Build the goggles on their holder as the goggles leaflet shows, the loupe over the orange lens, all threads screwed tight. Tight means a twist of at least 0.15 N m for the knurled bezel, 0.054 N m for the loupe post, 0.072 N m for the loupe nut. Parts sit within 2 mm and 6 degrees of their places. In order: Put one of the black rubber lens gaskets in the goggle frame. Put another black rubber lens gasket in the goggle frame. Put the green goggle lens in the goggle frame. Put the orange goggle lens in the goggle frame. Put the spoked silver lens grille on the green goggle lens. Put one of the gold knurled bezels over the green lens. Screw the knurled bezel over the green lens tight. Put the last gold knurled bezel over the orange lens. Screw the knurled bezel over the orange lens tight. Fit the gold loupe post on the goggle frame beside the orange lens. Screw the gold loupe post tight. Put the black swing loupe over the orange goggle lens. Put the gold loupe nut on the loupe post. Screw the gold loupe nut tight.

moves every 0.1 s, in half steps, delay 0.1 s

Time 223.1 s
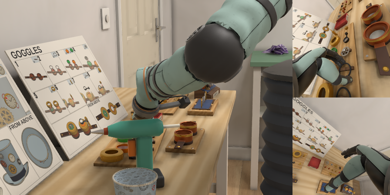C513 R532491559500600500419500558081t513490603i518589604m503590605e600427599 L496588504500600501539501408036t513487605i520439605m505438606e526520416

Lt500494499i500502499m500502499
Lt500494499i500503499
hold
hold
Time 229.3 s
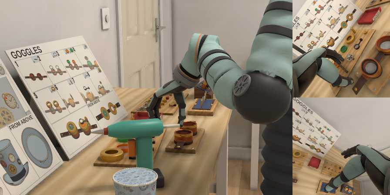C513 R532491559500600500419500558081t513490603i518589604m503590605e599427599 L510573505500600501591500459049t513491605i520430605m506430605e548541423

L483502485500464500500
L483502485501466502500
L484502484498466501500e520516525
L484504482498466501500
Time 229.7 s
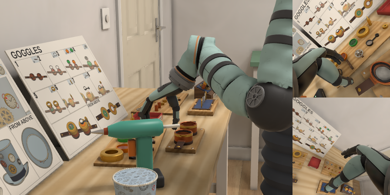C513 R532491559500600500419500558081t513490603i518589604m503590605e599427599 L506574501500600501598500482049t513491605i520430605m506430605e553544427

L482502483499466503500
L482502483498464501500
L480502483500464500500
L480504483501466502500
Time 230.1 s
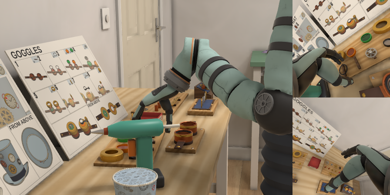C513 R532491559500600500419500558081t513490603i518589604m503590605e599427599 L501575497501600500599499513049t513491605i520430605m506430605e559549436

L479504481499466503500
L481504481498464501500e508508533
L482506483500464500500e504508534
L483510485501466502500e505506536
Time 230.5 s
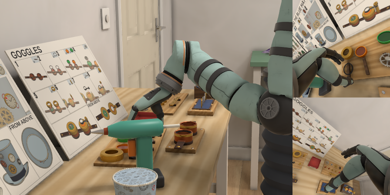C513 R532491559500600500419500558081t513490603i518589604m503590605e599427599 L497577493501600500593499536049t513491605i520430605m506430605e561550441

L485514486498466501500e499504532
L490518488498466501500e494500527
L493522492499468503500e496502526
L499514496501480502500e500502519
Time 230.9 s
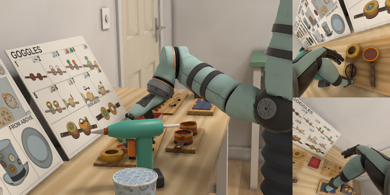C513 R532491559500600500419500558081t513490603i518589604m503590605e599427599 L494581490501600500581499559049t513491605i520430605m506430605e561551448

L502502499500494500500
hold
L502496499
hold
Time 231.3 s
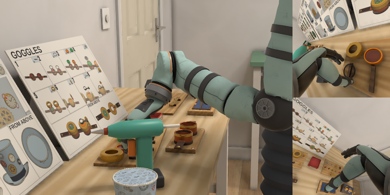C513 R532491559500600500419500558081t513490603i518589604m503590605e599427599 L493583489500600500575500566049t513491605i520430605m506430605e561551451

hold
hold
L500498500
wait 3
L502506499
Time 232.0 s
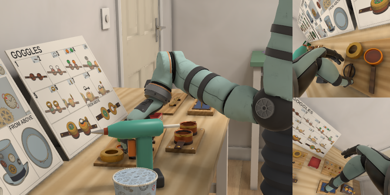C513 R532491559500600500419500558081t513490603i518589604m503590605e599427599 L493583489500600500575500566049t513491605i520430605m506430605e561551451

L502514499
L502514499501498502500e493498490
L502512499e488496487
L502508499500500500500e488496489
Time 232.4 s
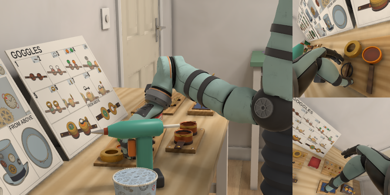C513 R532491559500600500419500558081t513490603i518589604m503590605e599427599 L493587490499600500574500567049t513491605i520430605m506430605e560551449

L502504499e489496491
hold
L502498499
hold
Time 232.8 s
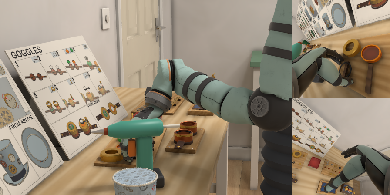C513 R532491559500600500419500558081t513490603i518589604m503590605e599427599 L493588489500600500575500567049t513491605i520430605m506430605e558550447

Lt500494500i500505500m500505500
hold
Li500505500m500505500
Lt500496500i500505500m500505500
Lt500496500i500505500m500505500
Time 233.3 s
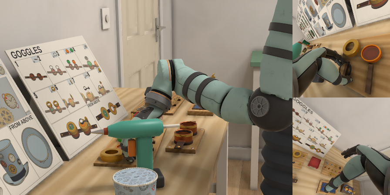C513 R532491559500600500419500558081t513490603i518589604m503590605e599427599 L493588489500600500575500567038t513486605i520435605m506435605e558550447

Lt500499500m500505500
Li499500500m499500500
Lt500495499i499501500m500500499
hold
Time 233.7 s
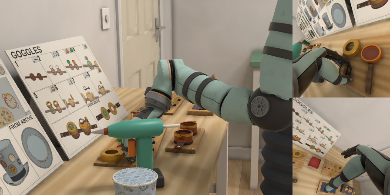C513 R532491559500600500419500558081t513490603i518589604m503590605e599427599 L493588489500600500575500567036t513486605i520438605m505438605e558550447

Li500502500m500502500
hold
hold
L502492499
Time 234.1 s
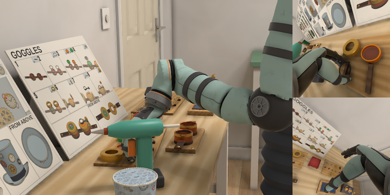C513 R532491559500600500419500558081t513490603i518589604m503590605e599427599 L493588489500600500575500567035t513485604i520437605m505437605e558550447

L502486499
L502480499
L502478499
L502484499
